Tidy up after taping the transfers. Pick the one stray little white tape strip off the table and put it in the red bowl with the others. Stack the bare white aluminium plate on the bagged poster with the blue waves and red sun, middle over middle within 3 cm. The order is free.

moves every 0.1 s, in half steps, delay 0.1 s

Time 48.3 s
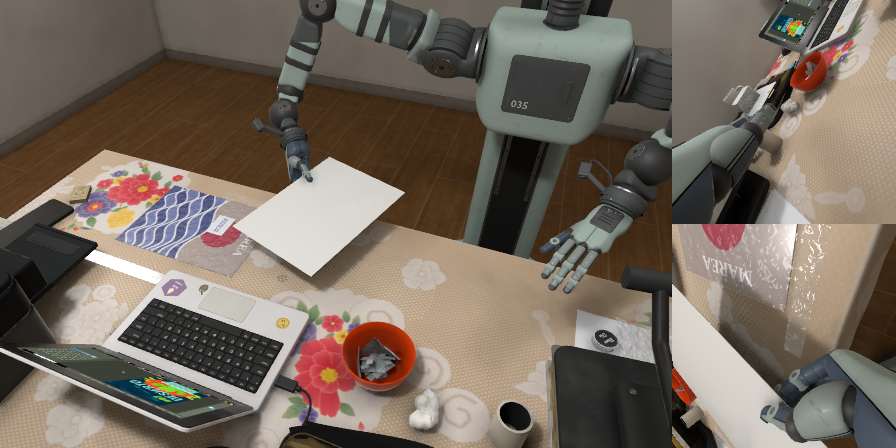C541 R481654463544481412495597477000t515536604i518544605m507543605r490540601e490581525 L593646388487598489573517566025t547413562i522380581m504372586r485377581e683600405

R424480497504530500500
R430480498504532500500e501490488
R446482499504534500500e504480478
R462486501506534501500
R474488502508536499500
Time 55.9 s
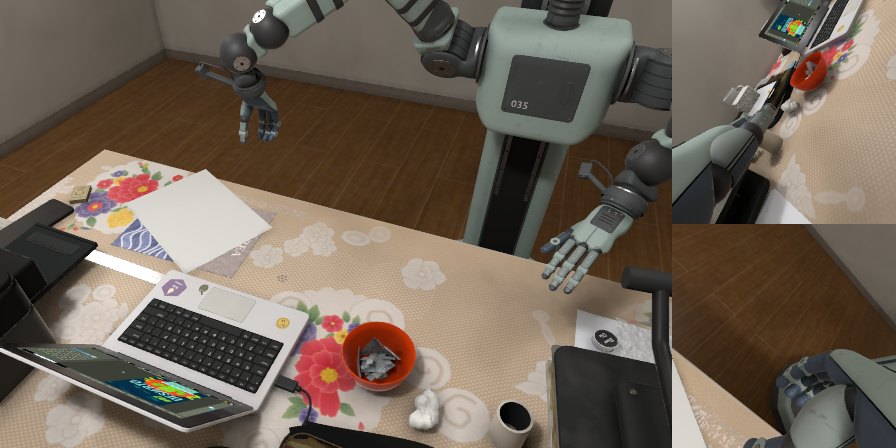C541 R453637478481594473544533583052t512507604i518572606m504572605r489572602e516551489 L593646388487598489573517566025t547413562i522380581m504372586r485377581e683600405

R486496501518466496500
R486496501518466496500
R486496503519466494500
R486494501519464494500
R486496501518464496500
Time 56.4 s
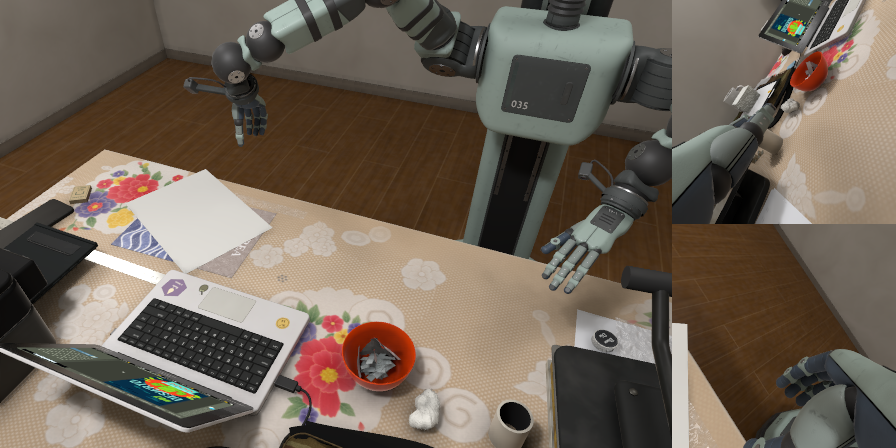C541 R449637479493599485517516597053t512507604i518572606m504572605r489572602e518558477 L593646388487598489573517566025t547413562i522380581m504372586r485377581e683600405

R488496501518466496500
R486496501516466495500
R484498501512466497500
R482500502510464499500
R478504504506462499500
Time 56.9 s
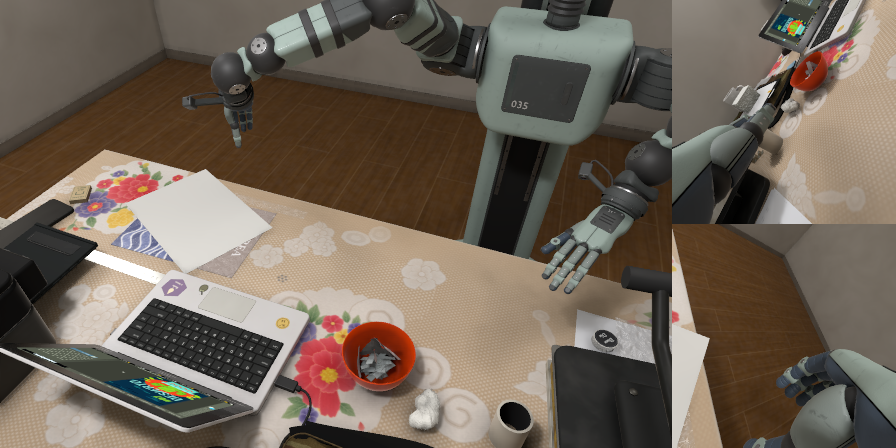C541 R445636479500600498486502599053t512507604i518572606m504572605r489572602e520564468 L593646388487598489573517566025t547413562i522380581m504372586r485377581e684600405

R476504504502460500500
R475504506500460500500
R475504506500462502500
R476504504500462502500e501510492
R476506504500460500500e499510494
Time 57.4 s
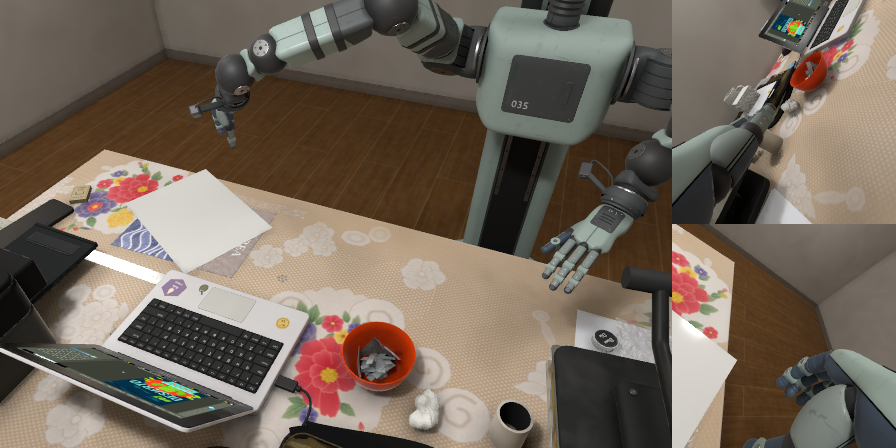C541 R438638480500600500452500588053t512507604i518572606m504572605r489572602e521566465 L593646388487598489573517566025t547413562i522380581m504372586r485377581e684600405

R476506504500460500500e496508498
R475504506500462500500e492506501
R475504506500462500500
R476506504500460500500
R476506504500460500500
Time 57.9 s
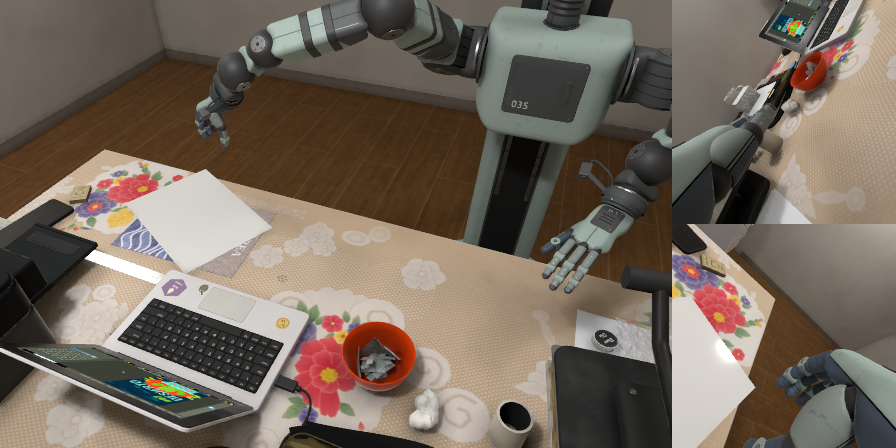C541 R431640481500600500424500565053t512507604i518572606m504572605r489572602e520567465 L593645388487598489573517566025t547413562i522380581m504372586r485377581e684600405

R476506504500460500500
R475506506500460502500
R473506506500462502500
R469512507502462500500
R463520509504462500500
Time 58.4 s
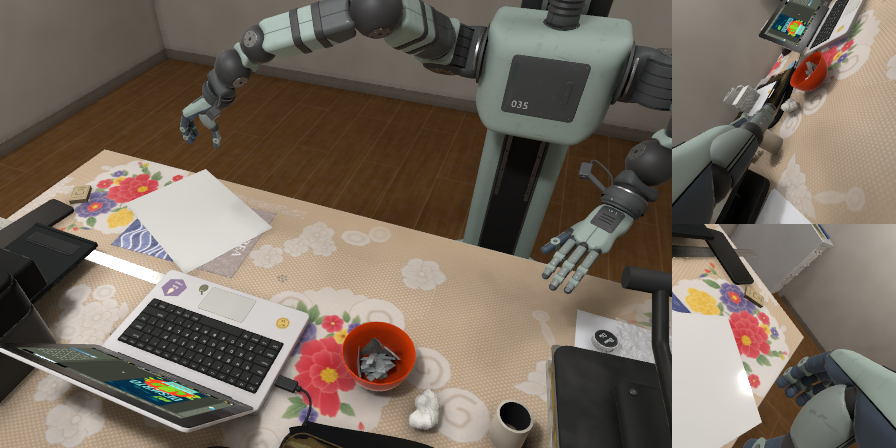C541 R424642481500600501406500534053t512507604i518572606m504572605r489572602e516568469 L593646388487598489573517566025t547413562i522380581m504372586r485377581e684600405

R457526510504460502500
R455530510504460502500
R455530512506462503500
R455530512506462503500
R455528510506462503500
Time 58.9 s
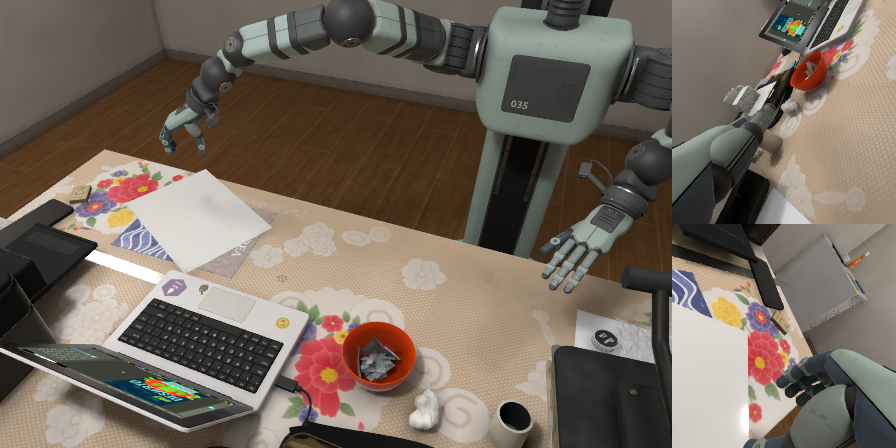C541 R412649484498600505400498499053t512507604i518572606m504572605r489572602e504575477 L593646388487598489573517566025t547413562i522380581m504372586r485377581e684600405

R457530512506462503500
R459528510504462502500
R463526509504466502500
R471520508504474502500
R482512504502482502500
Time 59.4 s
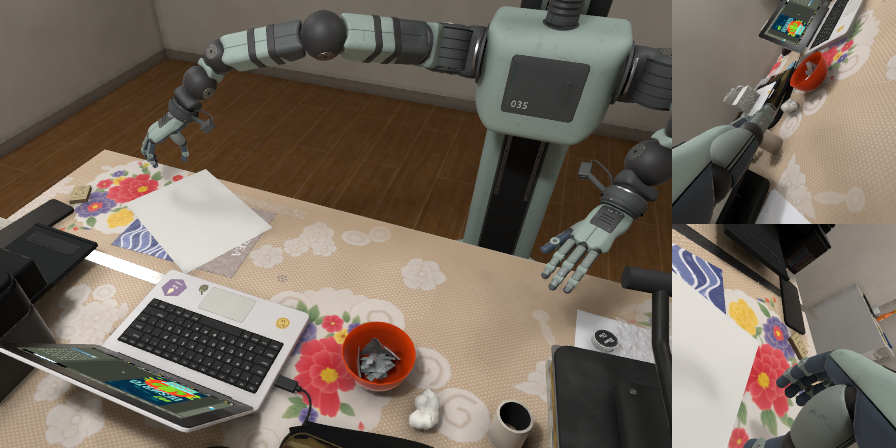C541 R400657487494599508406497466053t512507604i518572606m504572605r489572602e492587490 L593645388487598489573517566025t547413562i522380581m504372586r485377581e684600405

hold
R502498502
R504498500500500500500
hold
R502498502
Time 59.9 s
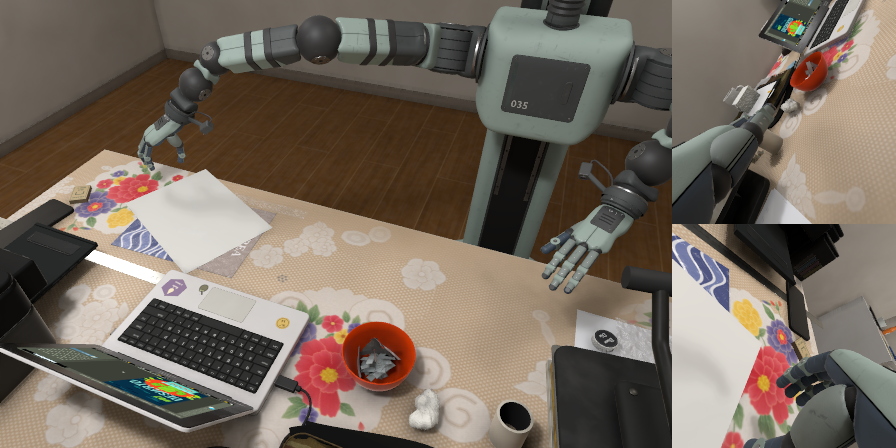C541 R399658487493599508408497461053t512507604i518572606m504572605r489572602e490591495 L593646388487598489573517566025t547413562i522380581m504372586r485377581e684600405

hold
hold
Rt513507501i500508499m500504501r500501500
Rt537526495i502524494m500516501r500509500
Rt546547481i504540483m500536495r499522498
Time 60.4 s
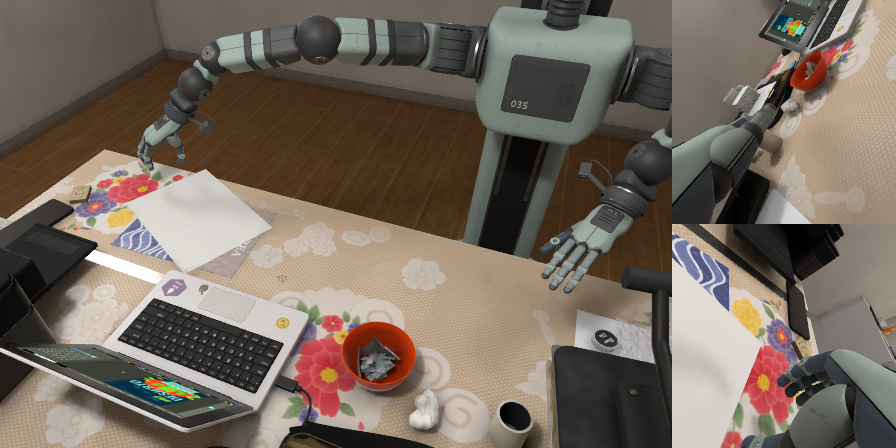C541 R398659487493599508408497461053t519510605i518576605m503574606r489573602e490591496 L593646388487598489573517566025t547413562i522380581m504372586r485377581e684600405

Rt533560466i504538479m500544487r497538489
Rt502559462i503522485m500535484r496538481
Ri501509492m500519488r497522487
Rt486520487i501505495m500509492r499510492
Rt492506497m500506494r499506494
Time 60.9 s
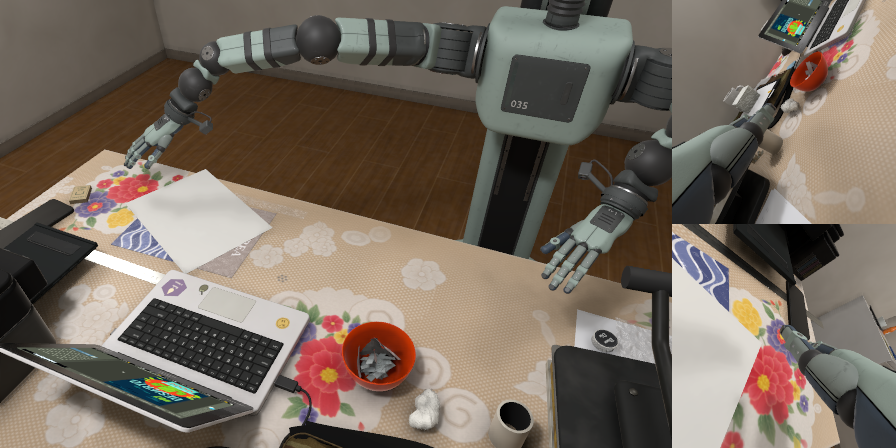C541 R398659487493599508408497461025t553583564i522617585m503623591r486617587e490591496 L593646388487598489573517566025t547413562i522380581m504372586r485377581e684600405

R504500500t495503499m500505495
R504516500i500501499r500502497
R502534500
R502556502
R502568500t501500500
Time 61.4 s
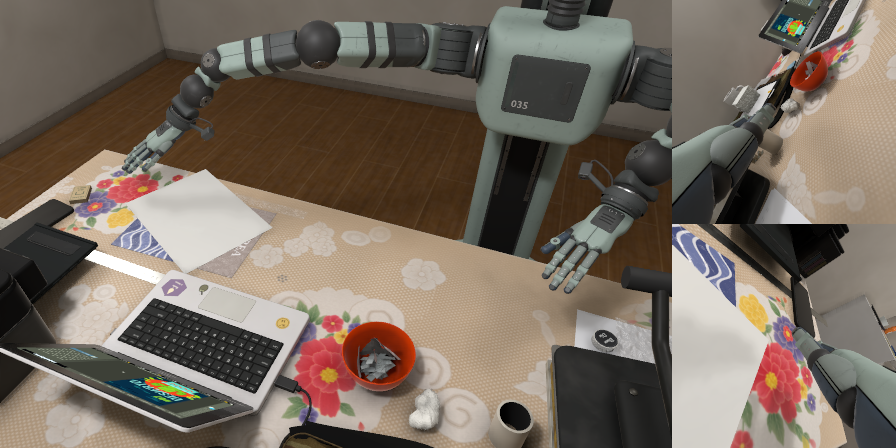C541 R398664487493599508408497461025t547587562i523621582m503629585r485621582e489593496 L593646388487598489573517566025t547413562i522380581m504372586r485377581e684600405

R504564502
R504550500
R504532500
R504518500t499500500
R506506497
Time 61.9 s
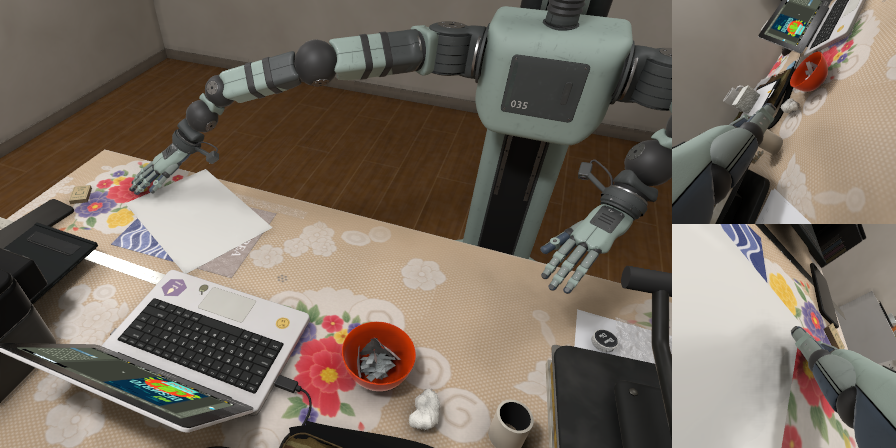C541 R399678487493599508408497461026t548587562i522621582m503629585r485621582e488603497 L593646388487598489573517566025t547413562i522380581m504372586r485377581e684600405

R507500489
R506500478500500502500m501499501
R502500472498500504500t498501500
R499500470498500504500i500501499
R497502470500500504500t501500500m501499501
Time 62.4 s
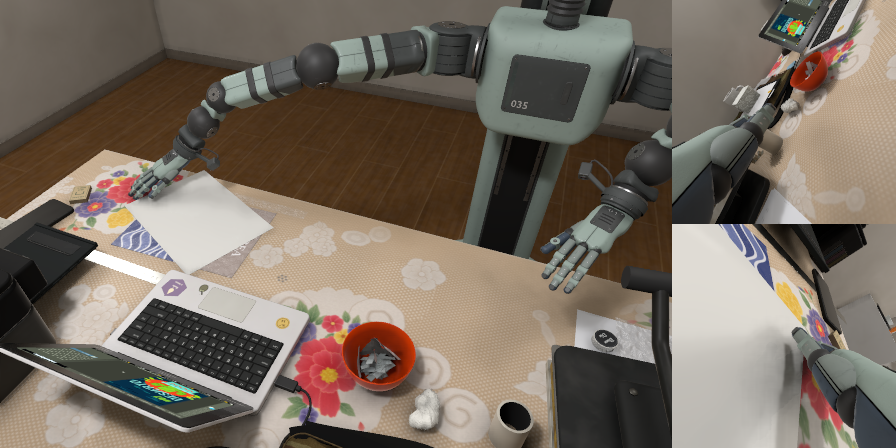C541 R399678482491599507408494461025t547587562i522621581m503629585r485621582e489604494 L593646388487598489573517566025t547413562i522380581m504372586r485377581e684600405

R497502470500500504500t501500500i501500499
R499502466498500504500i501499501m501499501
R499502468498500504500t499500500i501500500
R501502468498500504500i501498501m501499501
R501500468498500504500i501498501
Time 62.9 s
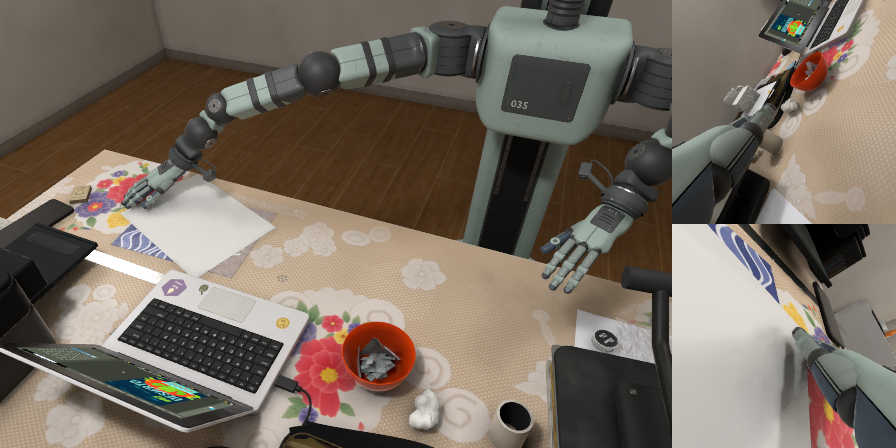C541 R397679474487599506408490462026t547587562i522622580m503629585r485621582e490607492 L593646388487598489573517566025t547413562i522380581m504372586r485377581e684600405

R503502468500500504500i501498502
R505502466500500504500i501498502m501499501
R507502466498500504500i501497503
R507502468498500504500i501498502
R509502469500500504500i502498502m501499501
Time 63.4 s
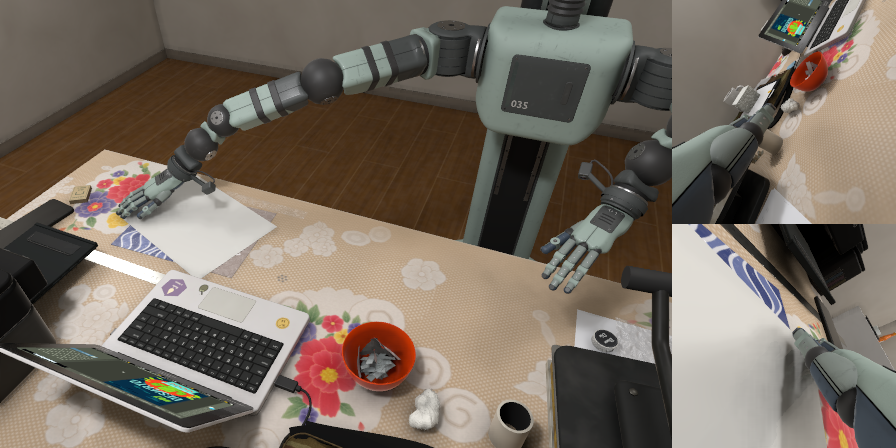C541 R397680465483598504408486463024t546587562i522620581m504628586r485621582e491610489 L593646388487598489573517566025t547413562i522380581m504372586r485377581e684600405

R509502469500500504500i502499502
R511502469500500504500m501499502
R510500475
R508500483500500502500m501500501
R505500492m501500500
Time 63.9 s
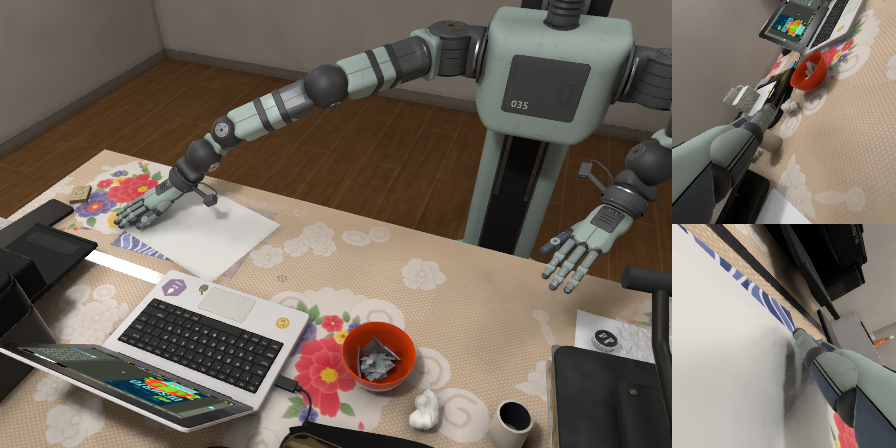C541 R398681457480598503409482463025t546587562i523621581m504628586r485621582e493611484 L593646388487598489573517566025t547413562i522380581m504372586r485377581e683600405

hold
Ri500499502
hold
R504498502
R504488502i500497503
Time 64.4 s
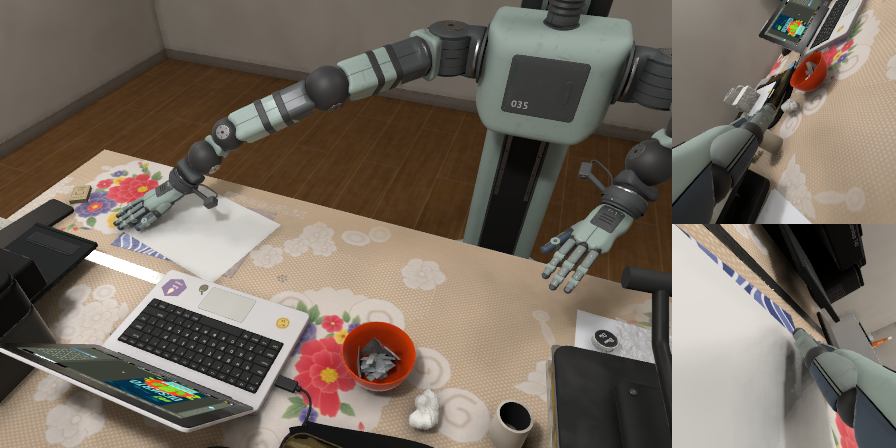C541 R398681457479598503409481464025t546587562i523621581m504628587r485621582e494611483 L593645388487598489573517566025t547413562i522380581m504372586r485377581e684600405

R506476503i500496504m501501499
R506460505
R511446509i500502497m499503496e510454477
R527436518e525432462
R545432532
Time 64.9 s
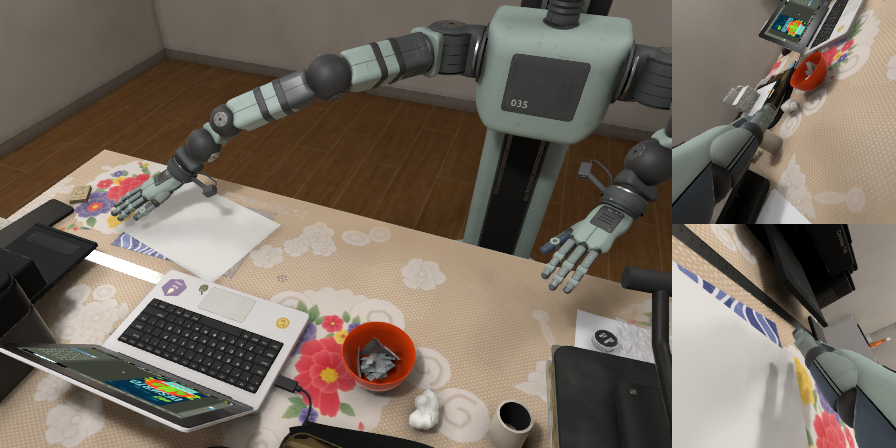C541 R399672458479598503409482463024t546587562i523618584m504629586r485621582e495604480 L593645388487598489573517566025t547413562i522380581m504372586r485377581e684600405

R560428543
R566422550m500502498
R570422554
R570424552
R570428550m500501498
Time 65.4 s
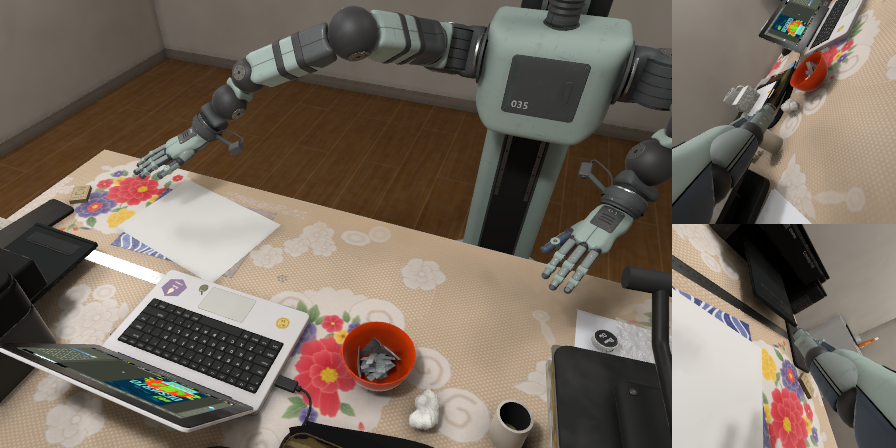C541 R415653469479598503409481463025t546587562i523620581m504630585r485621582e506579471 L593645388487598489573517566025t547413562i522380581m504372586r485377581e684600405

R568430550m500500499
R555442541m500499500
R542456530m500499501e530468501
R523476518e516486497
hold
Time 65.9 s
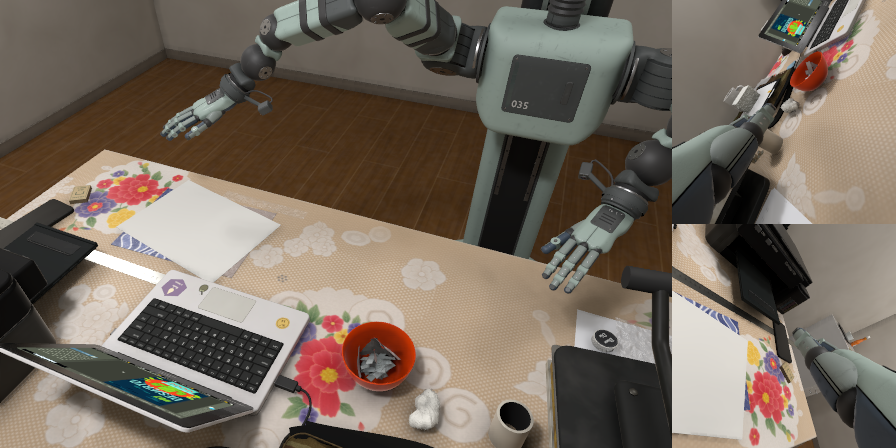C541 R429639479479598503409482463025t546587562i523620581m504629585r485621582e517563471 L593646388487598489573517566025t547413562i522380581m504372586r485377581e683600405

hold
R502500502498500500500
hold
R502498502
hold
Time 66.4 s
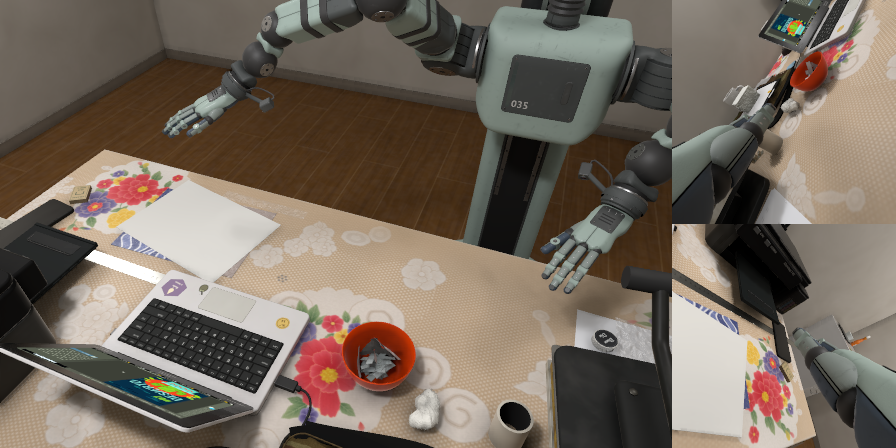C541 R430638479479598503409482463025t546587562i523620581m504629585r485621582e518562472 L593646388487598489573517566025t547413562i522380581m504372586r485377581e683600405

hold
hold
hold
hold
hold
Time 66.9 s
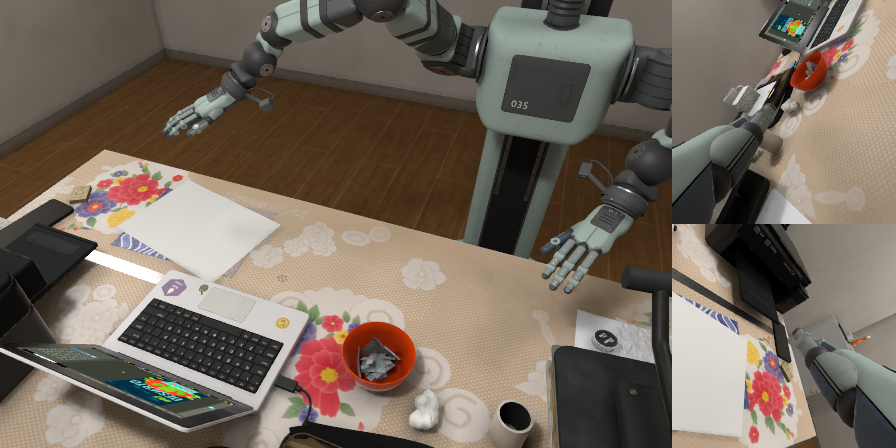C541 R430638479479598503409482463025t546587562i523620581m504629585r485621582e518562472 L593646388487598489573517566025t547413562i522380581m504372586r485377581e684600405

hold
hold
hold
hold
hold
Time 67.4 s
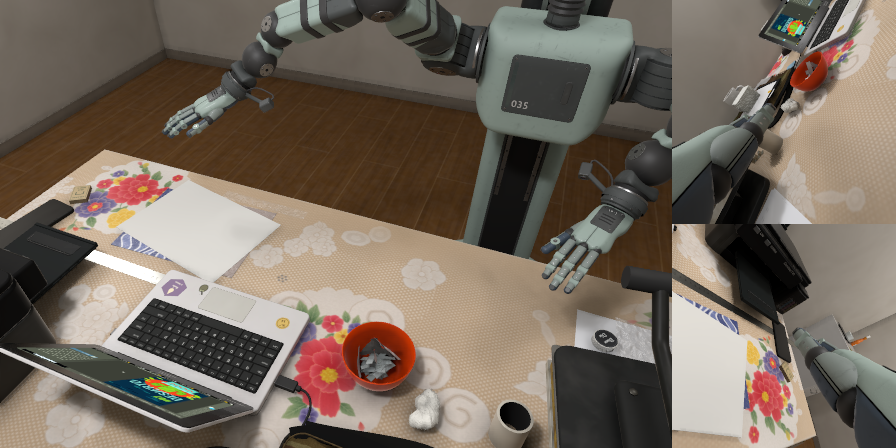C541 R430638479479598503409482463025t546587562i523620581m504629585r485621582e518562472 L593646388487598489573517566025t547413562i522380581m504372586r485377581e684600405

done
